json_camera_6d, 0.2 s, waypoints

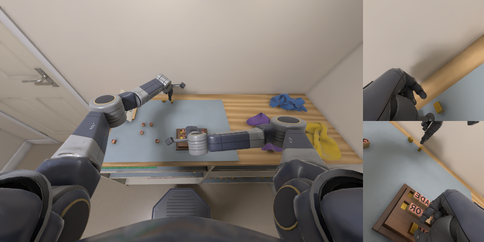R 40 103 646, 0 58 82, -1 -82 58, 6, tips 15 32 124, 16 62 125, 7 44 75, -10 40 66, -21 39 60. L -76 -168 848, 0 58 81, -3 81 -58, 16, tips 15 -25 124, 15 -69 126, 6 -43 73, -10 -40 66, -22 -39 59. Base. Head 0 54. Camera 663, 0 -58 -82
{"right": {"position": [0.040, 0.103, 0.646], "rotation": [-1.000, 0.005, -0.003, -0.005, -0.817, 0.577], "gripper": 0.006, "thumb": [0.015, 0.032, 0.124], "index": [0.016, 0.062, 0.125], "middle": [0.007, 0.044, 0.075], "ring": [-0.010, 0.040, 0.066], "little": [-0.021, 0.039, 0.060]}, "left": {"position": [-0.076, -0.168, 0.848], "rotation": [0.999, 0.027, -0.020, -0.033, 0.814, -0.580], "gripper": 0.016, "thumb": [0.015, -0.025, 0.124], "index": [0.015, -0.069, 0.126], "middle": [0.006, -0.043, 0.073], "ring": [-0.010, -0.040, 0.066], "little": [-0.022, -0.039, 0.059]}, "base": [0.000, 0.000, 0.000], "head": [-0.001, 0.951]}

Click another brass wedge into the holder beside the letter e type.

{"right": {"position": [0.043, 0.102, 0.641], "rotation": [-1.000, 0.005, -0.003, -0.006, -0.817, 0.577], "gripper": 0.015, "thumb": [0.015, 0.025, 0.124], "index": [0.015, 0.068, 0.125], "middle": [0.007, 0.043, 0.074], "ring": [-0.010, 0.040, 0.066], "little": [-0.021, 0.039, 0.059]}, "left": {"position": [-0.073, -0.163, 0.855], "rotation": [0.999, 0.028, -0.023, -0.036, 0.814, -0.580], "gripper": 0.016, "thumb": [0.015, -0.026, 0.124], "index": [0.014, -0.068, 0.125], "middle": [0.006, -0.043, 0.074], "ring": [-0.010, -0.040, 0.066], "little": [-0.022, -0.039, 0.060]}, "base": [0.000, 0.000, 0.000], "head": [-0.002, 0.950]}
